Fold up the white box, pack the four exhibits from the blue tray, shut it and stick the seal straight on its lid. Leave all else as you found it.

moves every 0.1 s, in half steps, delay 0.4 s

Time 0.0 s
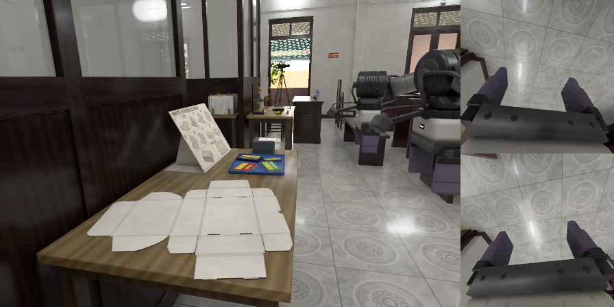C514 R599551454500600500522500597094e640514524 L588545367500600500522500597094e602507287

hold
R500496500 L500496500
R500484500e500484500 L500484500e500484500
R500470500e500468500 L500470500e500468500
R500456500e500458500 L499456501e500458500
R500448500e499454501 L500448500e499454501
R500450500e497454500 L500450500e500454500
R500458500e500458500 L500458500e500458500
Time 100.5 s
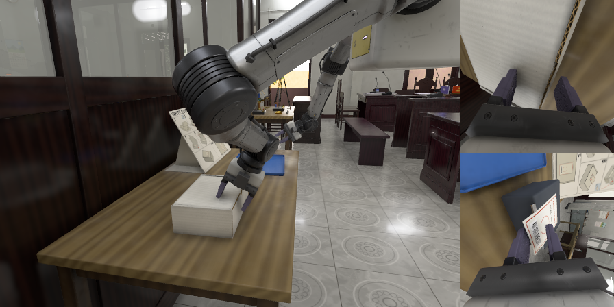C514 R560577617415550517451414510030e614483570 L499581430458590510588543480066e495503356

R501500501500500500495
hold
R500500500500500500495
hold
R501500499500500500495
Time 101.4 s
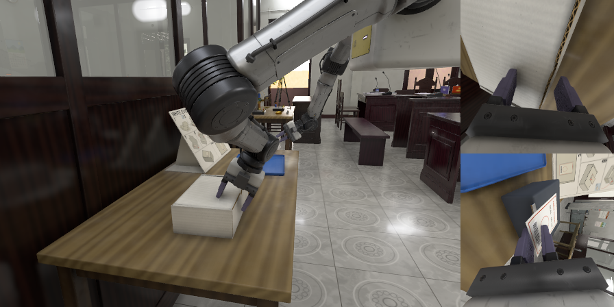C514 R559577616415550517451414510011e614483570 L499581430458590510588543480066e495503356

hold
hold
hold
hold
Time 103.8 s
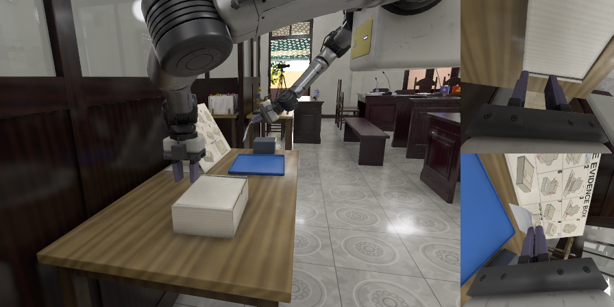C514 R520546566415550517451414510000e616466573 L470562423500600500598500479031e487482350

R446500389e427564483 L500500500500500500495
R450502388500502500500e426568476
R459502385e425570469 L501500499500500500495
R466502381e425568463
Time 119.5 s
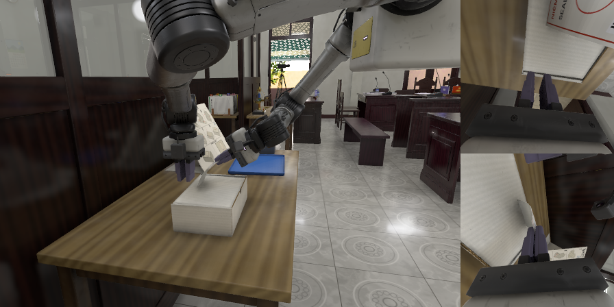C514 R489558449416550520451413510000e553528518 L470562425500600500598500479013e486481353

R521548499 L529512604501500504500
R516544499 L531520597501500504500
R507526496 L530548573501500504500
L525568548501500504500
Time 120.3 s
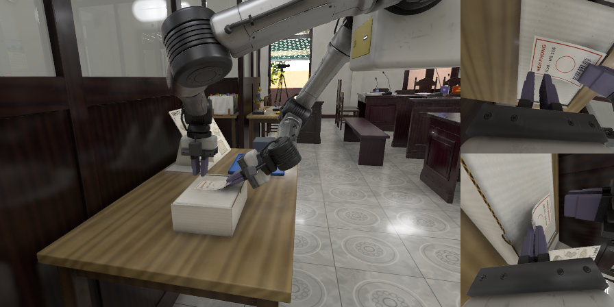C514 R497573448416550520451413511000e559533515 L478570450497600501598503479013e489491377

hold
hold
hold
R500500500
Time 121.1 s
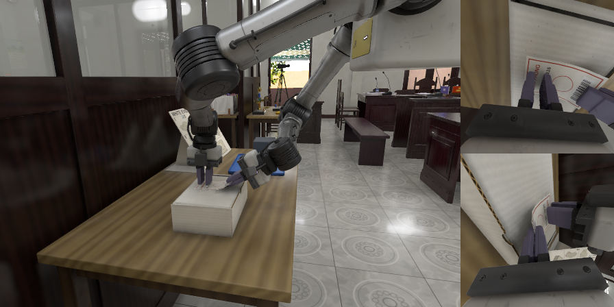C514 R497573448416550519451413511000e559533515 L479575452496600501598504479013e490492378

L503520500497500491500
L503514500498500483500
R504498499 L503512500498500486500
R510496499
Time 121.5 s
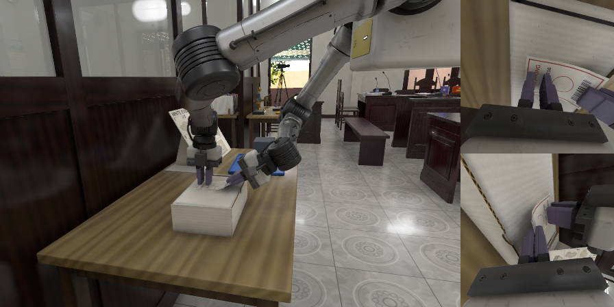C514 R497573448416550519451413511001e559533515 L479576452496600501598504479013e490493379

R520490498
R531484495
R541474491
R544470492
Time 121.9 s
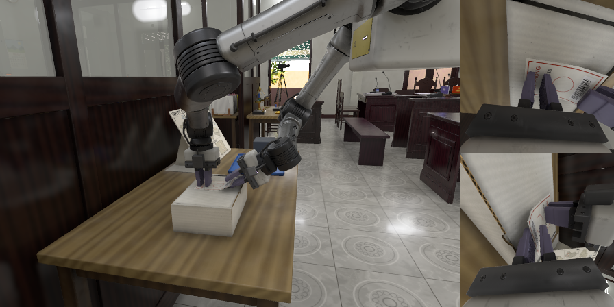C514 R498572447416550519451413511014e560533515 L479576452504600499598496479012e491493380

R528480495
hold
hold
hold
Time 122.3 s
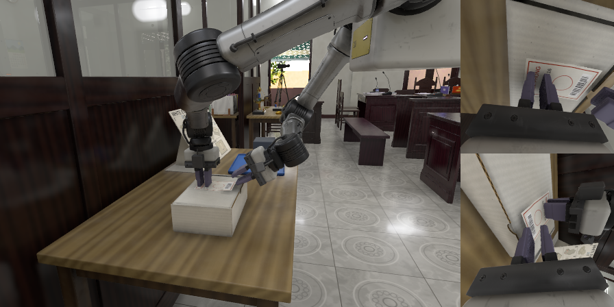C514 R503569446416550519451413511014e562534516 L479576452504600499598496479012e491493380

R508468500e490492504 L504504499
R517440503e488488511 L509496497500500500500
R520438522e498484527 L541496491503500509500
R520454542500500500540e508482544 L568498485504500516500
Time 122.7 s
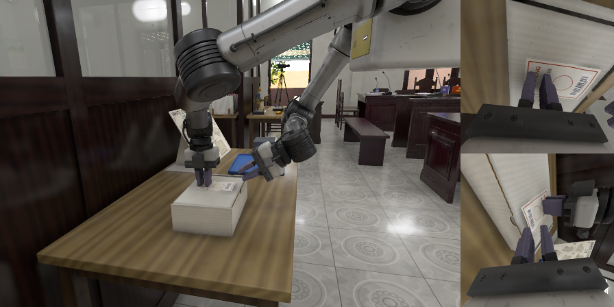C514 R507566445416550519451413511014e563534516 L479576452504600499598496479012e491493380

R518476560500500500540e519478559 L554508491502500511500
R515494571500500500540e529474566 L517516498
R512500577500500500540e534468569 L499512501499500490500
R513502575500500500536e536466568 L500510500496500481500
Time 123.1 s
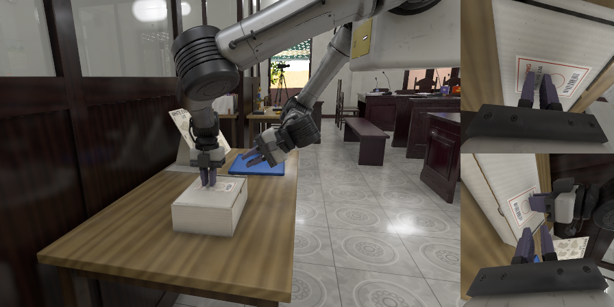C514 R511555450416550519451413511014e562531522 L487576450497600501598503479013e490492377

R516504576e537464566 L501502499
R514504574e537462564 L506494497
R514502574e540456561 L527492494501498507500
R514502574e542454557 L544496492504500516500
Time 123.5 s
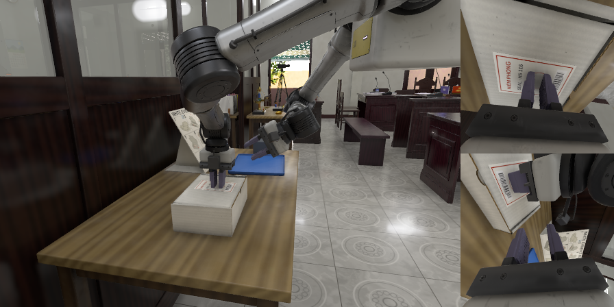C514 R514554466416550519451414511042e569524537 L489577450502600500598498479013e490493377

R514504574e542452554 L536508494502500511500
R513504570e541454547 L514518498
R507500543 L500512500497500491500
R502500514 L499500499498500483500
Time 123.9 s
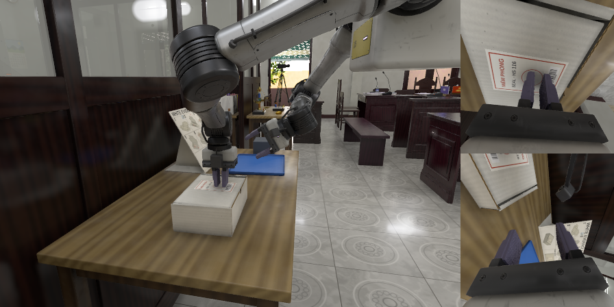C514 R517554482416550519451414511060e578515550 L494576448497600501598503479013e490493375

L498456486498500489500
L495410469499500496540
L489400439501500501540e474430428
L486424406500500503540
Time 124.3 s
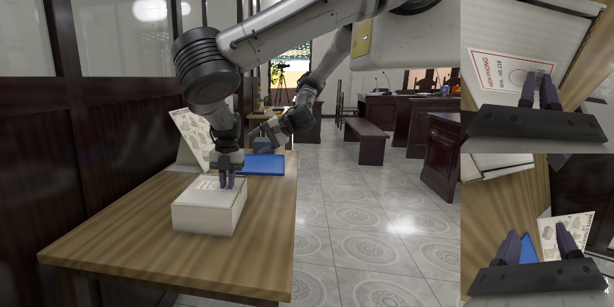C514 R519555492416550519451414511060e584508557 L496577448502600500598498480013e490494375

L487450384500500503540
L486468374500500503538
L485478372
L484480381e528464386
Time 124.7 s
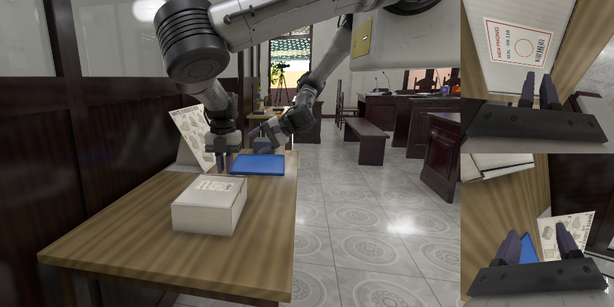C514 R519555492416550519451413511060e584508557 L494559436502600500598498480022e486481360

L491488426499500501500
L498496477
L500500503500500500500
hold
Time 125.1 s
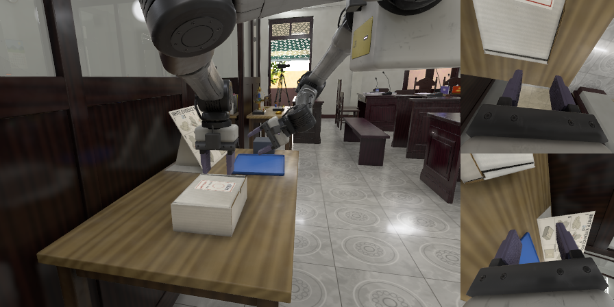C514 R519555492416550519451414511060e584509557 L491553409500600500598500480058e490474333

hold
hold
hold
hold
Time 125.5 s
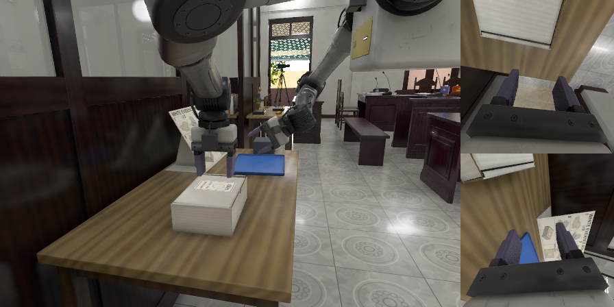C514 R519555492416550519451414511060e584509557 L491552406500600500598500480060e491473331

hold
hold
hold
hold
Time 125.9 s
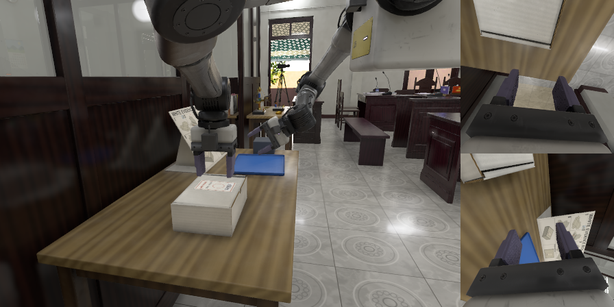C514 R519555492416550519451414511060e584509557 L491552406500600500598500480060e491473331

hold
hold
hold
hold
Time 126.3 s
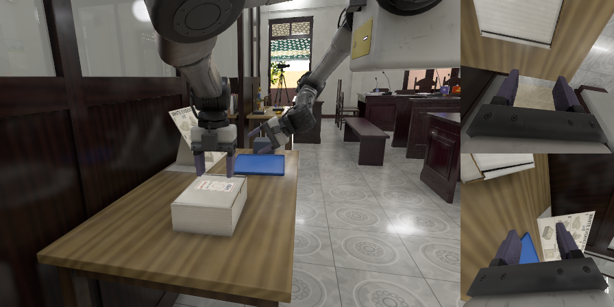C514 R519555492416550519451414511060e584509557 L491552406500600500598500480060e491473331

hold
hold
hold
hold
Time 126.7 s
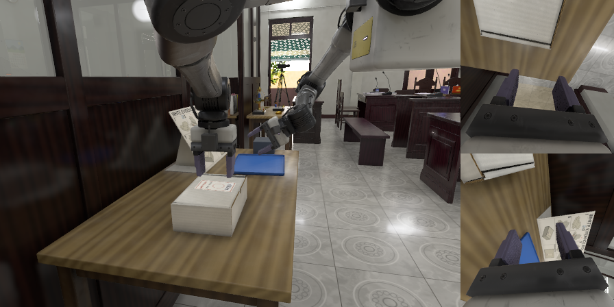C514 R519555492416550519451414511060e584509557 L491552406500600500598500480060e491473331

done
